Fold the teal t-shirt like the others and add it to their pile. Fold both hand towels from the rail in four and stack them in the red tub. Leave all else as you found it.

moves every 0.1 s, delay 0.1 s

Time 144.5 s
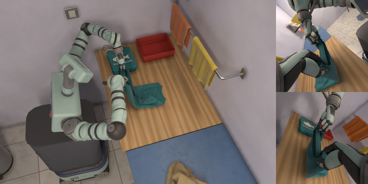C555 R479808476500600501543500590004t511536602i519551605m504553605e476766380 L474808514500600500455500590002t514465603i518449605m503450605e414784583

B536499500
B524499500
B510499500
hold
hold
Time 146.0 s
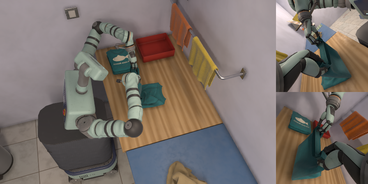C555 R495808479500600501543499590004t511536602i519551605m504553605e492766383 L490808517500600499455501590002t514465603i518449605m503450605e430784586

R518508499499503502500 L517508502500500503500
R523511499499503502500 L521511503500500504500
R523511500499503502500 L522511503500500504500
R521511500499503502500 L521511502501500503500
R520512499499503501500 L519511502501500503500
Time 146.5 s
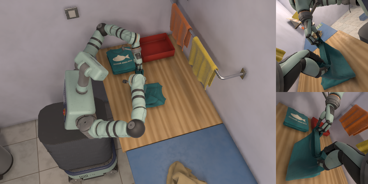C555 R505813480496600500546502589004t511536602i519551605m504553605e494770384 L499813517494600498456499590002t514465603i518449605m503450605e438786584

R519511499499504501500 L518511503500500503500
R519512499499504502500 L518512503500500503500
R518513500500503502500 L517512503500500503500
R517513500500503501500 L517513503500499503500
R517513500499503501500 L516513503501500503500
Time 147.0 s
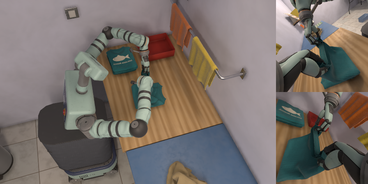C555 R515820480492600499551505586004t511536602i519551605m504553605e498775387 L510820518487599498456497590002t514465603i518449605m503450605e448791580

R516513500499503502500 L515513503501500503500
R516514500499503502500 L515514503500500503500
R515515499499503502500 L514515504500500503500
R515515500499503501500 L514515504500499503500
R514516500499503501500 L513515503500500503500
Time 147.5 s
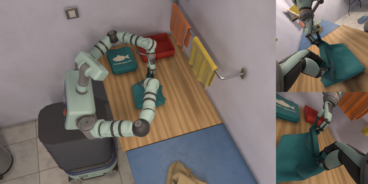C555 R524828481488599498555508583004t511536602i519550605m504553605e501779390 L519828519481598497457494590002t514465603i518449605m503450605e455795575

R513515500499503502500m500492497 L512515503500500503500
R513515500499503502500 L512515503500500503500
R511514499499503502500 L511514503500500503500e513506488
R510514499499503502500 L509513503500500503500
R509513499500503501500 L508512502501500502500
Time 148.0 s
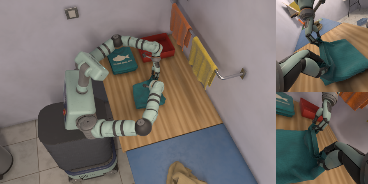C555 R531837483484599498559511580003t511536602i519550605m504553605e503785394 L526838520474596496457492590002t514465603i518449605m503450605e462800570

R509512499500502500500 L508512502501500502500
R509512499499502500500 L508511503500499502500e511516489
R508511499499502501500 L507511503e510517490
R507511499 L506511503500500501500e508513490
R507511499499502501500 L505510502500500502500e510511488
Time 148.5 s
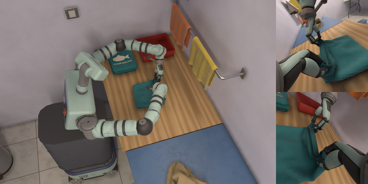C555 R536845483482598497561513578003t512536602i519550605m504552605e505789397 L531845521470595495457491590002t514465603i518449605m503450605e466806565

R506511499 L505511502501500502500e510512487
R506510499 L505510502501500501500e509511488
R505509498500502501500 L504509502500500501500e508510488
R503509498 L502508502500500501500e507510489
R502505498 L500504501501500501500e505506492
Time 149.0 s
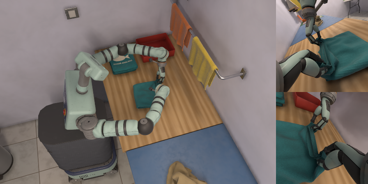C555 R540851484480598497563515576003t512536602i519550605m504552605e506793399 L535851522467594495457490590002t514465603i518449605m503450605e470811560

hold
R500498498
hold
hold
hold
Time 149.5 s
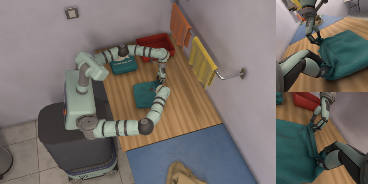C555 R540853484479598498563515576003t512536602i519550605m504551605e506794399 L535853522466594495457489590002t514465603i518449605m503450605e471812559

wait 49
R500500498 L499500502
R501502498 L500502502
R502503498 L501503501
R501503498 L500502501i499515495
L499500501t501486494i499514495
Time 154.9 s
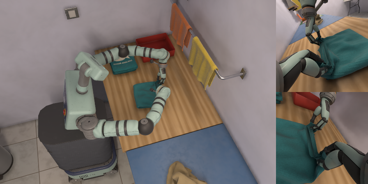C555 R541854484479598498563515576003t512536602i519550605m504551605e506795400 L536854522466594495458489590002t514465603i518449605m503450605e471813558

R500499498 Lt501487494m500506498
Rt502510496i498490496m500495498 Lt500491496i500510496m500504498
Rt501499500i498497499m500499500 Lt500501500i501504499m500501500
Rt501490502i499503500m500502500 Lt499509501i501497500m500496500
Rt500489502i499503500m500503500 Lt499511501i500497500
Rt500489501i500504500 Lt499511501i500495500m500495500
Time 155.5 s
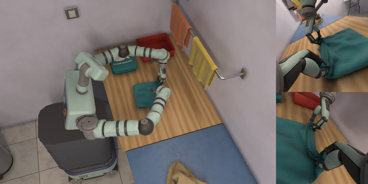C555 R541855484480598497563515576009t513531604i518551605m503552605e506796400 L536855522466594495457489590008t513469604i518449605m503449605e471813558

Rt500494500 Lt500505501m500498500
Rt500498500 Li500499500
Rt500498500i500503500m500503500 Lt500502500i500497500m500498500
Li500498500
hold
hold
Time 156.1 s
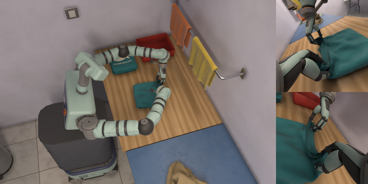C555 R541855484480598497563515576022t513522604i518557605m503557605e506795400 L536855522466594496457489590022t513478604i518444605m503444605e471813558

Rt500497500i500503500m500503500 Lt500503500i500497500m500497500
hold
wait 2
Rt500497500i500503500m500503500 Lt500503500i500497500m500497500
Rt500497500
hold
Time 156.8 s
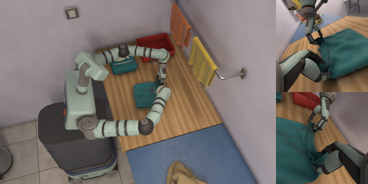C555 R541855484480598497563515576029t512519604i518560605m503560605e506795400 L536855522466594496457489590028t512481604i518440605m503441605e471813558

hold
hold
R501497500500502499500 L501497500
R504494501499503498500 L504495500
R504492501499503497500 L504492500e507502487
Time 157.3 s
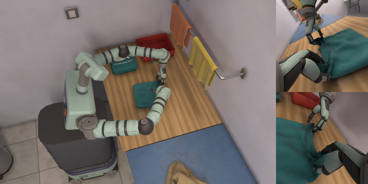C555 R542854484480598497565515575033t512517604i518562605m503562605e506795400 L537854522466594495458489590032t512483604i518438605m503438605e472813558

R503491500500503497500 L502491500e506502488
R501490499500503497500 L501490500e506499490
R500489499500503497500 L501488500500500499500e505498492
R500488499500503497500 L499488500500499497500
R499486498500503496500 L498486500501497494500
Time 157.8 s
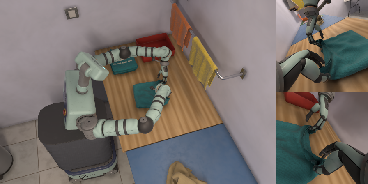C555 R544850484486599498570512571033t512517604i518562605m503562605e506792400 L539850523467594495457489590032t512483604i518438605m503438605e474813554

R498484496501502495500 L496484500502495491500
R496482495501502495500 L494482501503494489500
R495480493501502495500 L493479502503494488500
R495478492500502495500 L492478502503494487500
R495477490500502495500 L491477502503494487500
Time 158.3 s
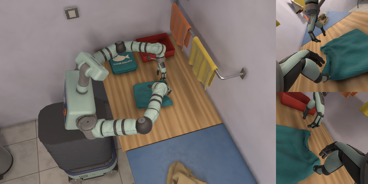C555 R543840482495600500574504567033t512517604i518562605m503562605e504786397 L538840524486599498447495585032t512483604i518438605m503438605e466810566

R494478490501502495500e494486490 L491477502502494489500
R496485493 L494485501501496493500
L497494500
hold
hold
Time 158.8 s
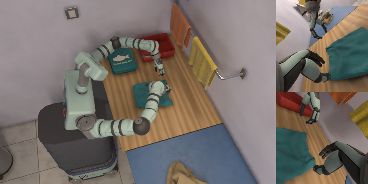C555 R542833479500600500575500566033t512517604i518562605m503562605e501780392 L535833525500600500440500580032t512483604i518438605m503438605e459807574

hold
hold
hold
L490496501500494500500t500501500i500499500m500499500
L482493503500487500500
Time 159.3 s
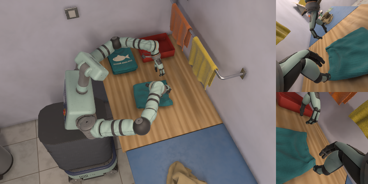C555 R542833479500600500575500566033t512517604i518562605m503562605e501780392 L535833525500600500440500580032t512483604i518438605m503438605e459807574

L478491504500485500500
L477491503500486500500t500501500m500499500
L478492503500486500500
R499499499 L479492503500486500500i500499500
L479492503500486501500
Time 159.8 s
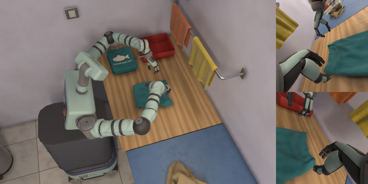C555 R542833479500600500575500566033t512517604i518562605m503562605e501780392 L523830527501600500420500560035t512484604i518437605m503437605e448802582

L479491503500485501500t501501500m501499500
L479491503500485500500
L479491503500486500500i500499500
L479492503500486500500t500501500
L479492503500485500500t500501500m500499500
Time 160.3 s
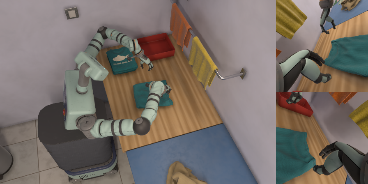C555 R542833479500600500575500566033t512517604i518562605m503562605e501780392 L512826529500600500406500535036t513485604i518436605m504436605e437796587

L479491503500485501500
L479491503500486501500t500501500i500499500
L479491503500486500500
L479491503500486500500t500501500
L478492503500485501500
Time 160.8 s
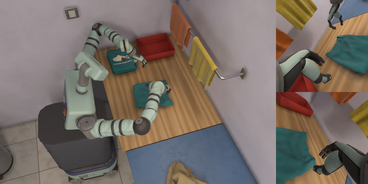C555 R542834479500600500575500566033t512517604i518562605m503562605e501780392 L501822532500600500400500507038t513486604i518435605m504435605e428789588

L478492503500485501500t500501500m500499500
L479491503500486500500
L481492502500487500500
L488495501500492500500
hold
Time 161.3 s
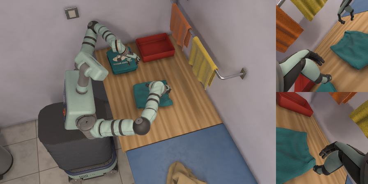C555 R542833479500600500575500566033t512517604i518562605m503562605e501780392 L490818534501600500402500481040t513487604i518435605m504434605e422785589

L499498499
hold
hold
R497498500501500501500
R494499503502500503500 L499498499500499500500
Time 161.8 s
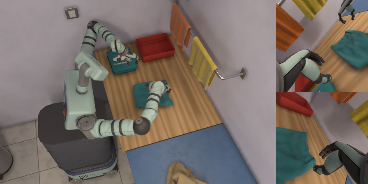C555 R542834479500600500575500566033t512517604i518562605m503562605e501780392 L489818534500600500402500481040t513487604i518435605m504434605e421784589

R491500506504501506500e501501503
R487500510507502510500e501502502
R482499513510502513500e502504502
R478498516513503516500e502504502
R474495520515505520500e502504503
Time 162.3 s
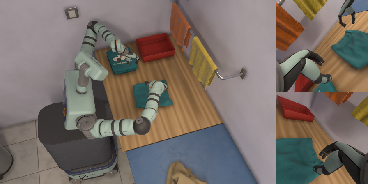C555 R534834485482598514577505564033t512517604i518562605m503562605e502780393 L489818534500600500402500480040t513487604i518435605m504434605e421784589

R472492522516507524500e503507503
R471488524518508527500e504509504
R472483526520510530500e504510503
R475477527520512533500e503508503
R479472526521514537500e503507505
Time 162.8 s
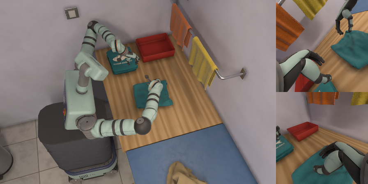C555 R519827500445568549579524556033t512517604i518562605m503562605e503783394 L490818534500600500402500480040t513487604i518435605m504434605e421784589

R486468525521517540500e504511504
R495466522520520542500e504511504
R504466519519521545500e504512504
R513470515518523547500e504512504
R522475511516525549500e504513504
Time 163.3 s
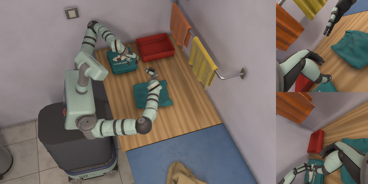C555 R516807514445493583562564546033t512517604i518562605m503562605e504786396 L489818534500600500402500480040t513487604i518435605m504434605e421784589

R530482507515527551500e504513505
R535490504513529553500
R538499501511529555500
R537507498510530556500e503511511
R533516496509530557500e503511513
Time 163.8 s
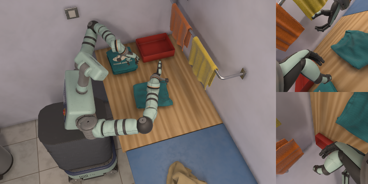C555 R538801517527453584505588547033t512517604i518562605m503562605e505790399 L489818534500600500402500480040t513487604i518435605m504434605e421784589

R524523495507529558500e502508515
R512529494505528558500e502508516
R499532493503527556500e501507515
R486533494500525554500e501508517
R475530494498521552500e500506515
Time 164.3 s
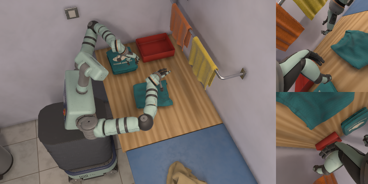C555 R547819514587516546453554569033t512517604i518562605m503562605e506795406 L490818534500600500402500480040t513487604i518435605m504434605e421784589

R466527494496518549500e500507514
R460520495494515545500e500508515
R458514495492512541500e499507513
R458508494492509537500e499506511
R459502494492507533500e499506510
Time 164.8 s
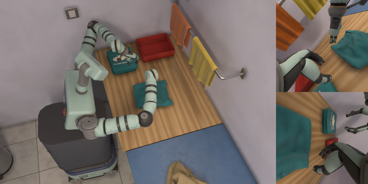C555 R526833510551584517446516583033t512517604i518562605m503562605e506798413 L490818534500600500402500480040t513487604i518435605m504434605e421784589

R463499495492505528500e499507509
R468496495493503524500e500506509
R474494495494502520500e500505508
R480494495495501515500e499504506
R485494496497500510500e499503505
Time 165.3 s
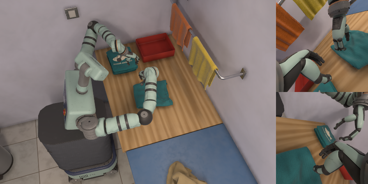C555 R508833508508600503448502585033t512517604i518562605m503562605e506800417 L490818534500600500402500480040t513487604i518435605m504434605e422785589

R490496497498500506500
R495498498
hold
hold
hold
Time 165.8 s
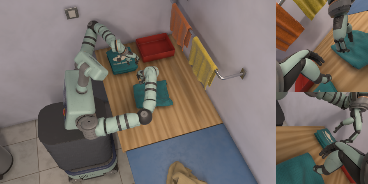C555 R504832507500600500448500585033t512517604i518562605m503562605e506800418 L490818534500600500402500480040t513487604i518435605m504434605e421784589

hold
hold
hold
R499498498
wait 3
R500498498
L500498498500501500500 B500500501
R500498497 L501498497 B500500502
R500499496500501500500 L501498496 B500500503
R501499495 L501498495500501500500 B500500505
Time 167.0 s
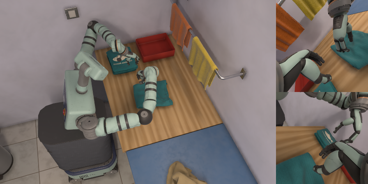C555 R504832507500600500448500585033t512517604i518562605m503562605e506800417 L490818534500600500402500480040t513487604i518435605m504434605e422784589

R501498494500501500500 L502499495 B500500506
R501498494500501500500 L503499495500501500500 B500500506
R502499493500501500500 L504498494501502500500 B500500507
R503499492500502500500 L504498493 B499499508
R503498492500502500500 L504498493500502500500 B499499509
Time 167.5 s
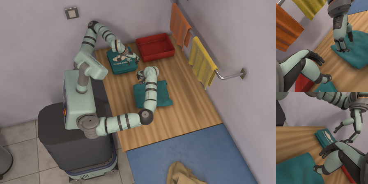C555 R504832507500600500448500585033t512517604i518562605m503562605e507800417 L490818534500600500402500481040t513487604i518435605m504434605e422784589

R503498491500502500500 L505498491500502500500 B500500510
R504499490500502500500 L506499491500502500500 B500500511
R505499490500502500500 L507499492500502500500 B499500512
R504498489500503500500 L506498491500503500500 B499500513
R504498488500503500500 L506498489500503499500 B500499514
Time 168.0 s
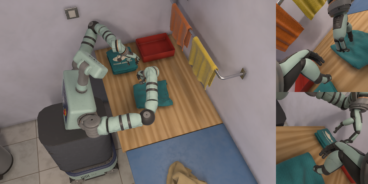C555 R504832507500600500448500585033t512517604i518562605m503562605e509800417 L490818534499600500402499480040t513487604i518435605m504434605e422785588

R504498488500503500500 L507498488500503499500 B500499515
R506499487500503500500 L509498488500503500500 B499500516
R505499486500503500500 L509498488500503500500 B499500516
R505498486500503500500 L508498488500503500500 B500499517
R506498485500504500500 L509498487500504500500 B500499518
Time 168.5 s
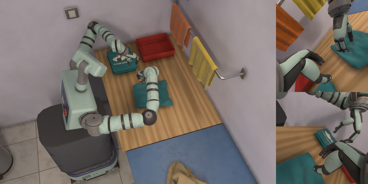C555 R504832507500600500448500585033t512517604i518562605m503562605e512800416 L490818534500600500402499480040t513487604i518435605m504434605e421785588

R507499484500504500500 L511499486500504500500 B499500519
R506499484500503500500 L510499486500504499500 B499500519
R506498485500504500500 L509498486500504499500 B499499519
R507498484500504500500 L510498486500504500500 B499499520
R508499482500504500500 L512499485500504500500 B499500521
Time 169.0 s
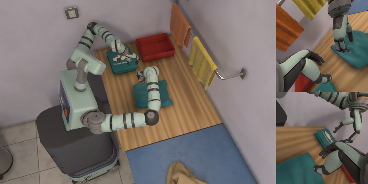C555 R504832507500600500448500586033t512517604i518562605m503562605e515801416 L489818534500600500402500481040t513487604i518435605m504434605e420786587

R508499483500504500500 L512499485500504500500 B499500522
R507498484500504500500 L511499485500504500500 B500499522
R507498482500505500500 L511498484500505499500 B500499522
R508499481499505500500 L512498483500505499500 B499499523
R508499481499504500500 L512498483500505500500 B499499523
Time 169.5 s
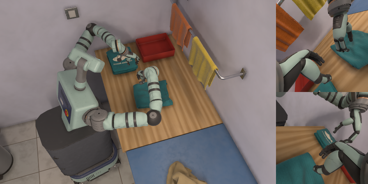C555 R504832506500600500448500586033t512517604i518562605m503562605e519800416 L490818534500600500402499481040t513487604i518435605m504434605e419787585

R507498481500504500500 L512498484500505500500 B499500523
R508498482500505500500 L513499484500504499500 B499500524
R508499482500505500500 L513499484500504499500 B499499524
R508499481500505500500 L512498483500505500500 B499499524
R509498480500505500500e498497480 L513498482500505500500 B499499525
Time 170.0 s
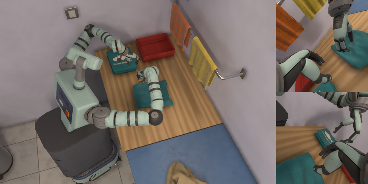C555 R504832506500600500448500586033t512517604i518562605m503562605e521800416 L490818534500600500402500480040t513487604i518435605m504434605e416787582

R508498481500505500500e497495481 L513498483500505499500 B499499525
R508499481500504500500 L513499484500505499500 B499500524
R508499481499504500500 L512499484500505500500 B499500524
R508499482499505500500 L512499484500505500500 B499499525
R509498481500505500500 L513498483500505499500 B499499525
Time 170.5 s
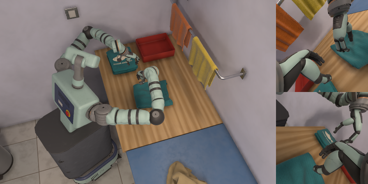C555 R504832506500600500448500585033t512517604i518562605m503562605e523798416 L489818534499600500402499480040t513487604i518435605m504434605e413788579

R508498480500505500500 L513499483500505499500 B499499524
R508498481500505500500 L512499483500505500500 B499499524
R508498482500505500500 L512498484500505500500 B500499524
R507499482499505500500 L512498484500505499500 B500500524
R508499483499504500500 L512499484500504499500 B499500524
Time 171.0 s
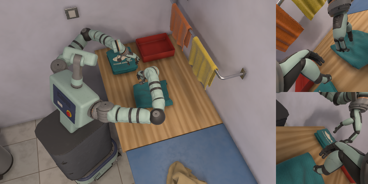C555 R504832506500600500448500586033t512517604i518562605m503562605e524796415 L490818534499600500402499481040t513487604i518435605m504434605e410789575

R507498483500504500500 L511498485499504500500 B499499523
R507498481500505500500 L510498484500505500500 B499499523
R508498482500505500500 L511499484500505499500 B499499522
R507499483500504500500 L511499486500504499500 B499500522
R507499484500504500500 L511498486500504500500 B499500522
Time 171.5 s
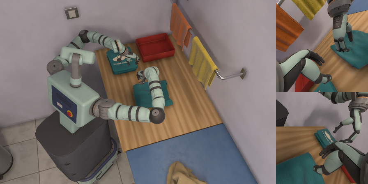C555 R504832506500600500448499585033t512517604i518562605m503562605e523793415 L490818533500600500402500480040t513487604i518435605m504434605e407790571

R506498485499504500500 L510498486500504500500 B499499521
R506498484499504500500 L510498486500504499500 B499499520
R507499484500504500500 L510498486500504499500 B500500520
R506498485500504499500 L509499487500504500500 B500500519
R505498486500503499500 L509499489500504500500 B499499519
